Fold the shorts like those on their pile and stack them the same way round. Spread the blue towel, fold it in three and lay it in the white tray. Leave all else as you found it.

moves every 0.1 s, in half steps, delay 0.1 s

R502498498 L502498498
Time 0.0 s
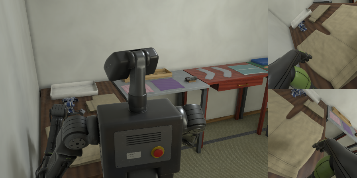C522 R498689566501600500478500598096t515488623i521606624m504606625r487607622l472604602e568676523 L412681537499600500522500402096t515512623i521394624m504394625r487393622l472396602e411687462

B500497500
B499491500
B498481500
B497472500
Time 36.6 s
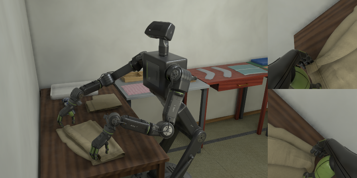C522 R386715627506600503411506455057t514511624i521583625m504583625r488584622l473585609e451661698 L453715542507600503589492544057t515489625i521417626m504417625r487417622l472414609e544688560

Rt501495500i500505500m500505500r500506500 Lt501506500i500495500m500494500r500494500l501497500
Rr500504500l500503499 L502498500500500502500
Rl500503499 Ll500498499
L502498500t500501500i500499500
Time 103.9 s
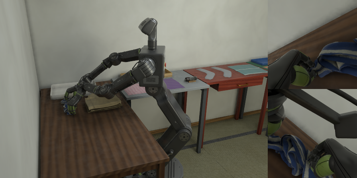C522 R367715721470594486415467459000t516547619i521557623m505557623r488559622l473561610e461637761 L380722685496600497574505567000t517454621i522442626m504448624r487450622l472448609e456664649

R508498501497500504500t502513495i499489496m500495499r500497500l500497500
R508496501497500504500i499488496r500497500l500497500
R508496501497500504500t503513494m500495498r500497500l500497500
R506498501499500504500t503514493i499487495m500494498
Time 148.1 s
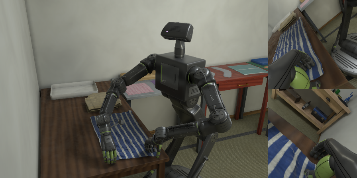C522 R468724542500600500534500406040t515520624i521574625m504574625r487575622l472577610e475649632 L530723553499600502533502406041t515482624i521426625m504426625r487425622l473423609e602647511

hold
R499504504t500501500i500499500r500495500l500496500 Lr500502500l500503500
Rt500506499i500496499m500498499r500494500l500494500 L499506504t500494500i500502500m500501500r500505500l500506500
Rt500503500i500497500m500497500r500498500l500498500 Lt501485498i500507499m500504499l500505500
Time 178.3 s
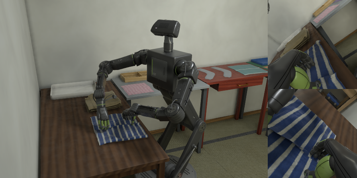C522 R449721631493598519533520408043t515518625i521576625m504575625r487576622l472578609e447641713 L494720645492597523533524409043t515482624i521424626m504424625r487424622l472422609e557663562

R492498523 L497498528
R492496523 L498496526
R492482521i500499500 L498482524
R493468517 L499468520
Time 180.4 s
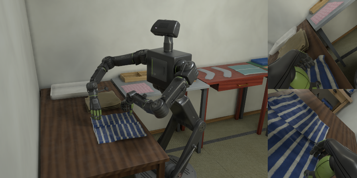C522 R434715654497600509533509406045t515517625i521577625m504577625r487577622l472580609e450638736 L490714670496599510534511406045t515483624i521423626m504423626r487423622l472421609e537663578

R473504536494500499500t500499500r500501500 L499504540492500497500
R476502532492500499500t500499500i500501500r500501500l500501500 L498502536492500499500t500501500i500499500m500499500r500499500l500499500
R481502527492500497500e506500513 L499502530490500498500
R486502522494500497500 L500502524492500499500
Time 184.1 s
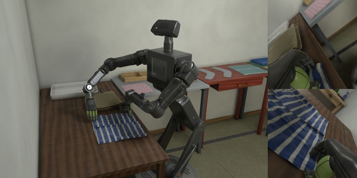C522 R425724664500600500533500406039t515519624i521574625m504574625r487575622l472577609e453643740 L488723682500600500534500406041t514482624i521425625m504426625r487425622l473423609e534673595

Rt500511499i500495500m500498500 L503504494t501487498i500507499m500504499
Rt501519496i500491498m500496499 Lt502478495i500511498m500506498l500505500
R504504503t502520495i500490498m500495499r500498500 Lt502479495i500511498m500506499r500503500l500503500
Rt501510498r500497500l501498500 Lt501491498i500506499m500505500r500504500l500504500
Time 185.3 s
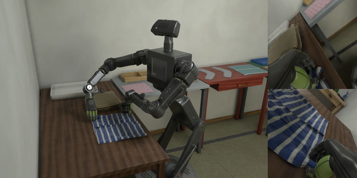C522 R425724665500600500533500406027t515526624i521568625m504569624r487570622l472573609e453643741 L489723682500600500534500406027t515473624i521430625m504430625r487429622l472428609e534673594

Ri500505501m500502501 Lt500508501
Rt500498501i500502501r500496500l500496500 Lt500502501r500504500l500504500
Rt500507499i500497500m500499500r500495500l500495500 Lt501493499i500504499m500502499r500506500l500506500
Rt501516496i500492498m500497499 L503504496t502485497i500508498m500504499
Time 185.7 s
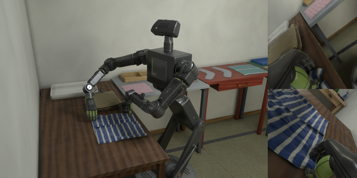C522 R425723665500600500533500406032t515524624i521570625m504570625r487568622l472571609e453643741 L489723682500600500534500406032t515476624i521429625m504430625r487431622l472429609e534673594

Rt502520495i500490498m500495499r500497500l500497500 Lt502481495i500509498m500505499
Rt501512497 Lt501487497r500502500l500501500
Rt500502500i500498500r500497500l500497500 Lt500497499i500502500m500503500r500502500l500502500
Rt499496502m500499501r500497500l500497500 Lt500503501r500503500l500503500
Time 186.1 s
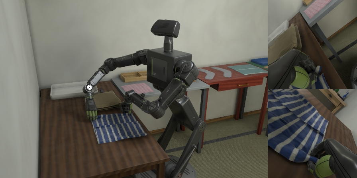C522 R425724664500600500533500406007t517542620i521562624m504565624r487565622l472567609e453643741 L489723681500600500534500406008t516459620i521438623m504434624r487436622l472433609e534673594

Rt499495502r500497500l500497500 Lt499504502i500499501l500503500
Lt500502501i500500501r500502500
R502502502t500502500i500498500m500498500r500498500l501498500 L503500496t500495499i500503500m500503500l500502500
Rt501505499i500497500 Lt501492498i500505499m500504500r500502500
Rt501513495i500493498m500496499 L503502496t501487495i500508497m500505499l500502500
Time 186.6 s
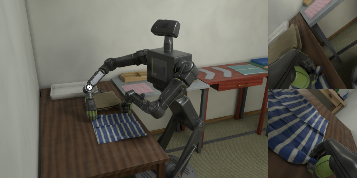C522 R425724664500600500533500406010t516537622i521562624m504564624r487561622l472563609e453643741 L489723681500600500534500406009t516461622i521439624m504436624r487439622l472437609e535673594

R504502503t502517493i500490497m500494499r500498500l500498500 Lt501486494i500509497m500506498r500503500l500502500
Rt502516493i499490497 L505500497t501487495l500502500
Rt502516493i499489497m500496499 Lt502487494i499509497m500504499
Rt502517492i499488496m500495499r500498500l500498500 Lt502485493i499511496m500504499r500502500l500502500
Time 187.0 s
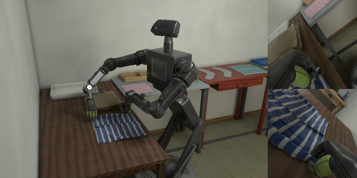C522 R425724665500600500533500406001t517543621i521559624m504559623r487559622l473561609e453643741 L489723681500600500534500406000t516455620i521442624m504442623r487442622l472439609e535673594

R502502502t502518492i500487496r500498500l500498500 L502500498i499512496
Rm500495499r500498500l500498500 L503500496t502484492m500503499l500502500
Rt502519491i500486495m500495498r500498500l500498500 Li499513496m500504499r500501500
Rm500494498r500498500l500498500 Lr500502500l501502500
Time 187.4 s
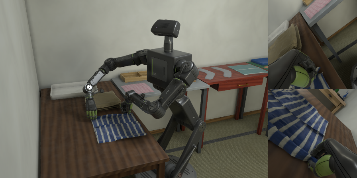C522 R425724665500600500533500406000t517544621i521559624m504558624r487557622l473559609e453643741 L489723681500600500534500406000t516454620i521441624m504444623r487443622l472441609e535673593

Lt502483492i499514495
Ri498485495 Lm501504499
Rt501520491r500499500l500499500 L503502496i500514495l500501500
Ri499485495 Lt503482492i500515495r500501500
R501504504t502521490m501494498r500499500l500499500 Lm500505498l500501500
Ri500484494r500499500l500499500 Lt502481491r500502500l500501500
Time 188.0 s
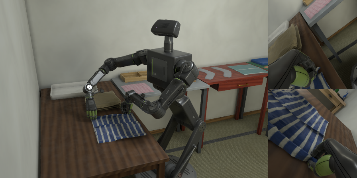C522 R425724665500600500533500406000t516543622i521559625m503557624r487554622l472556609e453643741 L489723681500600500534500406000t516454621i521442625m505445624r487446622l473444609e535673593

Rm501493497r500499500 Li499516494l500501500
R504502503t502522489l500499500 L502502498m500505498l500501500
R504498501 L505498497500500500500
R504490499 L505490495m501506498l500501500
R505478493504500501500 L506480491502500500500i498515494r500501500l500501500
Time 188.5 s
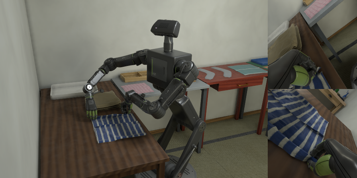C522 R425723665500600500533500406000t517544622i522559625m504557624r487553622l472555609e453643741 L489723680500600500534500406000t515450620i522444625m504444624r487447622l473445609e535673593

R506466489 L506470489l500501500
R507456483502500502500 L507462485m500507497
R507452481502500502500 L507458483502500502500t503486493
R510450479502500500500 L509458481
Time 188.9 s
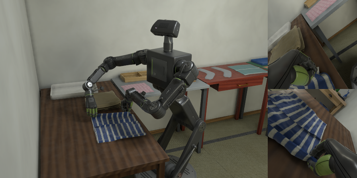C522 R426716662499600502533502406000t517544622i522559625m504556624r487553622l472555609e452640741 L490716677499600501534501406000t515448619i522446624m504445624r487448622l472446609e535671590

R510452477502500500500 L509460481502502500500r500501500l500501500
R510458475502500500500 L508462477502502500500
R511462471502500500500 L508466475502500500500i498513494
R514466468502500500500e489486480 L511470471504500501500
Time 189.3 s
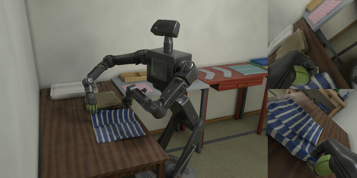C522 R428707657499600503533503406000t517544622i522559625m504556624r487553622l472555609e451636740 L491708673499600503533503406000t514448619i522446624m504445624r487449622l472447609e536668584

R514468464504500503500e488484476 L514472468504500501500
R516470454e487486469 L515476460
R519472447504500501500 L516476454504500501500
R520474443504500501500 L517478448
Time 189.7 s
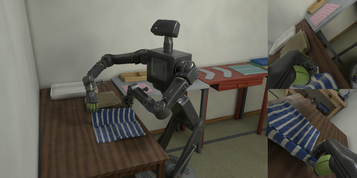C522 R431701648498600505533505406000t517544622i522559625m504556624r487553622l472555609e449633735 L494703665498600505533505406000t514448619i522446624m504445624r487449622l472447609e540665577

R520476441 L518480444504500501500
R520482441502500502500 L517486446
R522488443504500503500 L519490448502500500500
R522496445 L519496450
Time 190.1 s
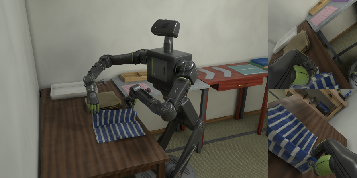C522 R435697636497600508533508406000t517544622i522559625m504556624r487553622l472555609e446632725 L497699654498600508533508406000t514448619i522446624m504445624r487449622l472447609e548663568

R520502445 L517502448
R520508441e496504440 L517508448500500500500
R521510439e498504439 L517510446
R520514443e502508443 L519512447
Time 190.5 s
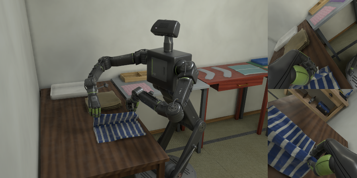C522 R439698623497600509533509406000t517544622i522559625m504556624r487553622l472555609e445632714 L501700643497600508533509406000t514448619i522446624m504445624r487449622l472447609e557661561

R519516447 L519514450
R518518454 L515516460
R514518464 L512518468
R511520471498500500500 L508520475
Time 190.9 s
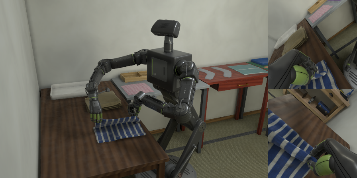C522 R442702612497600509533509406000t517544622i522559625m504556624r487553622l472555609e446635703 L504704633497600508533509406000t514448619i522446624m504445624r487449622l472447609e566659556

R508522477496500499500 L508520479496500499500
R507526481496500499500 L507524483
R507530483496500499500 L507528485496500499500
R507534483494500499500 L507530485496500499500
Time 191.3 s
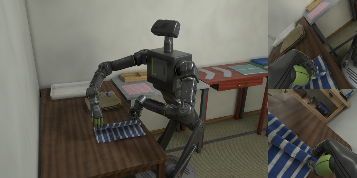C522 R444708607498600507533507406000t517544622i522559625m504556624r487553622l472555609e448639697 L505709628498600506533507406000t514448619i522446624m504445624r487449622l472447609e570660555

R509534483 L507530485496500499500
R506534487496500499500 L506528487496500499500
R506532489496500499500 L506528489496500499500
R504528490496500499500 L503524492496500499500
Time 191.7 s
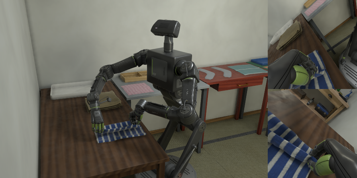C522 R445716603499600504534504406000t517544622i522559625m504556624r487553622l472555609e450644694 L507716624499600504533504406000t514448619i522446624m504445624r487449622l472447609e573661556

R503522492496500499500e508514487 L503520494496500499500
R503516496496502499500e505508493 L503514496496500497500
R502510498496502499500 L502510498496500497500
hold
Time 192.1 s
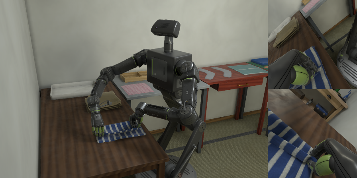C522 R445721601499600501533501406000t517544622i522559625m504556624r487553622l472555609e452648692 L507720623500600501533501406000t514448619i522446624m504445624r487449622l472447609e573662556

hold
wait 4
R501498504
hold
hold
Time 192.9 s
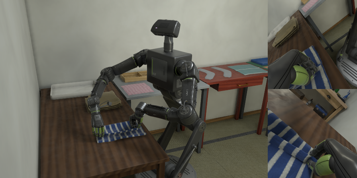C522 R445721601499600500533500406000t517544622i522559625m504556624r487553622l472555609e452648692 L507720623500600501533500406000t514448619i522446624m504445624r487449622l472447609e573662556

hold
R502496498496500497500t501518492i498485495m500495498l500501500 L502498500496500499500t503489494i498512495m501506497r500499500l500499500
R503496496492500497500t499506497i499493497m500500499r500505500l500505500 L502498498492500499500t502501500i499504498m500501499r500495500l500495500
R503496496490500496500t498491501i499502499m500505500r500507500l500506500 L503498496492500499500t501516504i500495500m500494500r500493500l500493500
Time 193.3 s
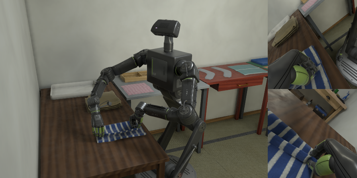C522 R446721601501600499533498406000t517544622i521559626m504556624r487553622l472555609e452649692 L507720622501600499533498406000t514448619i522446625m504445624r487449622l472447609e572662556

R503496496490500498500t498487502i500504500m500506501r500508500l500506500 L503498496494500499500t501519505i500493501m500493501r500493499l500493500
R503498496490500498500t498482503i500510501m500510502r500508500l500510500 L503496496494500497500t501523505i500490501m500491501r500490500l500492500
R505496497492500497500t500489502i500507501m500507501r500508500 L503496494492500497500t500512502i499493501m500494501r500492500l500492500
R503496496492500497500t500493500i500506500m500506500r500507500l500508500 L503498494492500499500t500508500i499493500m500493500r500491500l500491500
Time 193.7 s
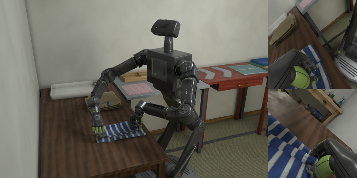C522 R446721600503600492533491406022t515529624i521565625m504565626r487563622l472566609e452651694 L508720621503600494533493406018t515470624i522437625m504437625r487438622l472437609e571661556

R503496496492500497500t500496500r500506500l500505500 L503498496494500499500
R505498497492500499500t500496500i500504500m500504500r500505500l500505500 L503496496494500497500t500505500i500495500m500495500r500494500l500494500
R505496497494500499500t500496500i500505500m500504500r500505500l500505500 L503496496494500497500t500505500i500495500m500496500r500495500l500495500
R505496497494498497500t500497500 L503496496494500499500i500496500m500496500r500496500l500496500
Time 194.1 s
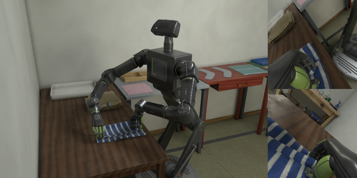C522 R447721598504599486533486407032t515523624i521570625m504571625r487571622l472573609e453653695 L508720620504599489533488406030t515476624i521430625m504430625r487430621l472428609e570660556

R505496497494500497500t500496500i500503500m500503500r500503500l500503500 L503496496496500499500t500504500i500496500m500496500r500496500l500496500
R505496497494500499500 L503498496496500499500
R503496496496500499500t500497500i500502500m500503500r500502500l500502500 L502498498496500499500t500503500i500497500m500497500r500497500l500497500
R503498496496500499500 L502496498496500499500
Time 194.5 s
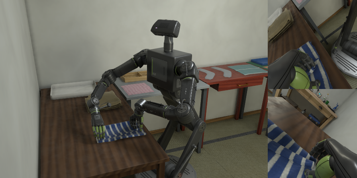C522 R447720597506598483533481407040t515519624i521574625m504574625r487575622l472577609e454655696 L508720618505599486533485407039t515480624i521426625m504426625r487425621l472423609e569660556

R505498497496500499500t500498500i500502500m500502500r500502500l501502500 L503496496496500497500t500503500i500498500m500498500r500498500l500498500
R505498495496500499500 L503498492496500497500
R508496491496500499500t500498500i500502500m500502500r500502500l500502500 L504498489496500499500i500498500m500498500r500499500l500498500
R510496488496500497500m500501500 L507498483i500499500r500499500e503488492
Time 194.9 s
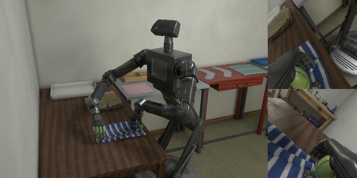C522 R448720596507598480533479408044t514517624i521576625m504577625r487577622l473579609e454656695 L509719617506598483533482407044t515483624i521423625m504424625r487423621l472421609e569659556

R513496482m500501500l500502500 L508498477498500500500t500501500i500499500r500499500l500498500
R514498478498500500500i500501500r500501500 L507498471498500500500r500499500
R514498476 L508498467496500499500
R514498476498500500500 L509498469
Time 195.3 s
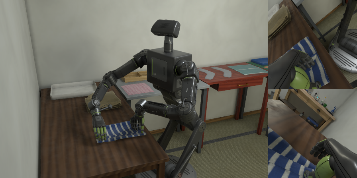C522 R450720591508597478533477408047t514516624i521578625m504578625r487578622l473581609e456657692 L510719611507598481533480408046t515484624i521422625m504422625r487422621l472419609e571657554

R514496480 L509498473
R510496490 L505498483
R505498497
hold
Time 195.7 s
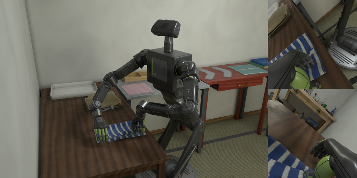C522 R453720588508597478533476408047t514516624i521578625m504578625r487579622l473581609e457658689 L511719606507598481533480408047t515484624i521422625m504422625r487422621l472419609e575655552

hold
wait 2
R505498497 L500494502502500500500l500501500
R508498489 L500488502t501499500i500501500r500501500
R509498485 L502482502502500500500m500501500
